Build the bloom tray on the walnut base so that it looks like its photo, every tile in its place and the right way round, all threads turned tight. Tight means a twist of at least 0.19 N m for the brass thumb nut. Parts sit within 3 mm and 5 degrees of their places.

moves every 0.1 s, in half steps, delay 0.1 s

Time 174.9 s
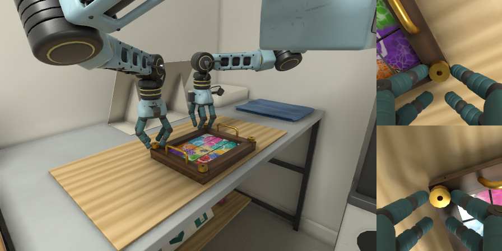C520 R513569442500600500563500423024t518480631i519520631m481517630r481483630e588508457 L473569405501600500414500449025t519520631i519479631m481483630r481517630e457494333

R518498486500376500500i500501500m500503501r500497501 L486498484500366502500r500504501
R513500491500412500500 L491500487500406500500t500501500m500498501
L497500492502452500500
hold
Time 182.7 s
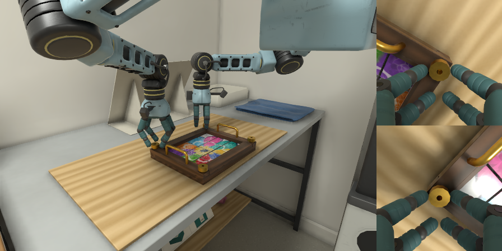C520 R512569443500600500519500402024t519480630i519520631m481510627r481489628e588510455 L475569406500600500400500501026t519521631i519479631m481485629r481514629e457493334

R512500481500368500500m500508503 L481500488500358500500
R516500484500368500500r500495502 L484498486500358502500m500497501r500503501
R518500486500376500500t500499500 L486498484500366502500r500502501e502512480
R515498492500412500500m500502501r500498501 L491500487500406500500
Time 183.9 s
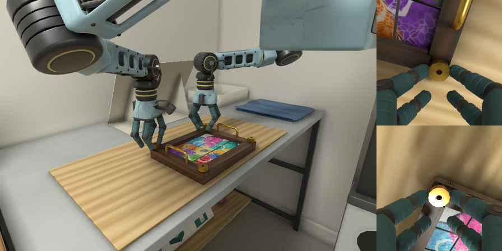C520 R515569440500600500591500458022t519481631i519519632m481517631r481482631e589505460 L471569403500600500447500415020t518518631i519481631m481483631r481517631e458496330

R486500513500630500500t500511495i500482492m500485493r500515494 L521500513500638502500t500489495i500518493m500515494r500485493
R490500515500632500500t500516493i500473487m500477488r500523489 L523500509500642500500t500484493i500525488m500521490r500479489
R494498517500632500500t500513494i500478490m500484492r500516492 L524498503500644500500t500487494i500521490m500514493r500486493e496480520
R498498520500632500500t500512495i500480491m500493496r500507496 L524498499500644500500t500489495i500518492m500506497r500494497e494476517
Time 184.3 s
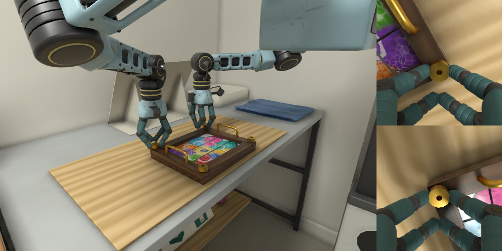C520 R512570443500600499526499404017t519483630i519517631m481505626r481494627e587510455 L475570406500600500400500492017t519517631i519483631m481494627r481505626e457493334

R502498520502632500500t500511495i500482492m500495497r500505497 L525498495500642500500t500489496i500517493m500504498r500496498
R506498519502632500500t500510497m500495498r500505498 L521498488500642500500
R510498517502632500500t500510496 L520498484500642500500t500488496i500518492m500506497r500494498
R514498516502632500500t500512496i500481492m500493497r500507497 L516498482500642500500i500519492r500493497
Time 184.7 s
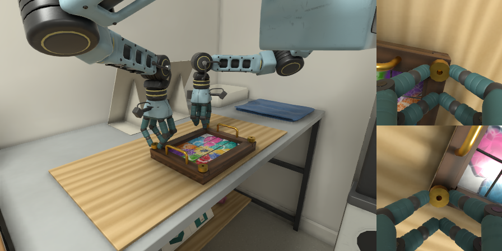C520 R513570447500600499449500414018t519483630i519517631m481506627r481493627e589514452 L479570404500600500430500571018t519517630i519483631m481493627r481506626e456489336

R515498512502616500500t500509497i500485495m500495498r500505498 L512498481500626500500t500491497i500514495m500505498r500495498
R506498503500540500500t500503499i500495498m500498499r500502499 L505498493500548500500t500497499i500505498m500502499r500499499
R497498494500452500500t500499500i500501500m500501500r500499500 L499498506500456500500t500501500i500499500m500499500r500501500
R489498487500388500500t500497500i500503500m500503500r500497500 L492498515500388500500t500503500i500497500m500497500r500503500e507512509
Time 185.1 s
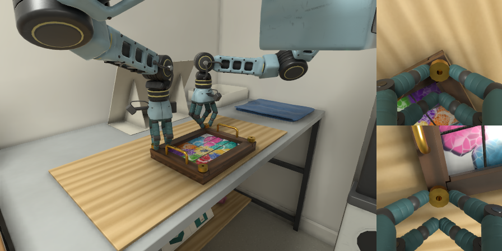C520 R514570448500600500423500436020t519482631i519518631m481506627r481493627e590516450 L480570403500600501461500592020t519518631i519482631m481493627r481506627e455488335

R490498481500362500500m500503500r500497500e484478520 L488498517500362500500r500503500
R492498479500356500500 L482498512500358500500
R499498478500356500500 L481500508500358500500
R503498476500358500500m500505501r500495501 L479500504500358500500m500495501r500505501
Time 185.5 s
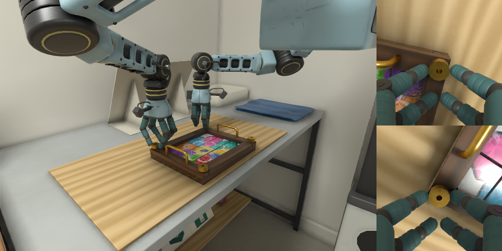C520 R512570445500600500486500401024t519480631i519520631m481509627r481490627e588513453 L477570405500600500410500543024t519520631i519480631m481490627r481509627e456490336

R507498477500358500500m500508502r500493502 L478500499500356500500i500499500m500492503r500508503
R513500479500358500500m500507502r500494502 L478498495500356500500m500492503r500509503
R516500482498358500500 L481498490500358500500
R520498484498358500500i500501500m500503501r500497501 L484498486500358500500m500496501r500504501e502512480
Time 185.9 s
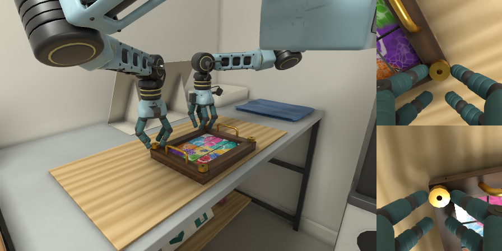C520 R513570441500600500566500425025t519480631i519520631m481516629r481484629e588508457 L473569405500600500409500459025t519521631i519479631m481483630r481517629e457494334

R519498490500374500500t500504501i500495500m500500502r500501502 L488498484500374502500t500496500i500505500m500502501r500498501
R509498495500454500500i500495500r500501502 L497500494502454500500r500498501
R496500504500544500500t500504500r500502501 L508500503500544500500t500499501i500505500r500497501
R487500509498612500500t500504498i500494498m500496499r500504498 L515500512500612500500t500497499i500506498m500504499r500496499
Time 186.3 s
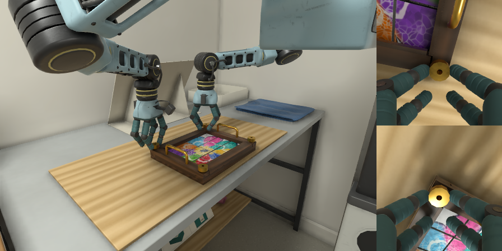C520 R515569440500600500596500472021t519482632i519519631m481516631r481484631e589504460 L471569404500600500445500417021t519519631i519481631m481484631r481517631e458495331

R484500512500636500500t500511495i500483493m500486494r500515493 L519500512500636502500t500489496i500518493m500515494r500485494
R486500516500642500500t500516493i500476489m500479490r500521490 L521498509500642500500t499482491i500527486m500524487r500476487
R490498519500644500500t500514494i500478489m500484492r500516492 L524498503500644500500t499483493i500525488m500519490r500481490
R496498520500644500500t500514495i500477490m500490495r500510496 L524498499500644500500i500525489m500513494r500487494
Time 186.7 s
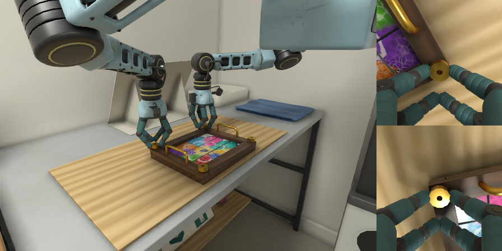C520 R512570443500600499537499407018t519483630i519517631m481506627r481495626e588509456 L475570405500600500400500492017t518517630i519483631m481495626r481506626e457493334

R500498520502644500500i500478491m500491496r500509496 L525498495500644500500m500512495r500489495e492476513
R506498521502642500500t500513495r500508496 L521498490500642500500t500485495i500524489
R510498519502642500500i500479491m500492496r500508496 L520498486500642500500m500511495
R514498518500642500500t500513496i500480492m500492497r500507497 L516498482500642500500t500486495i500522490m500510495r500490495
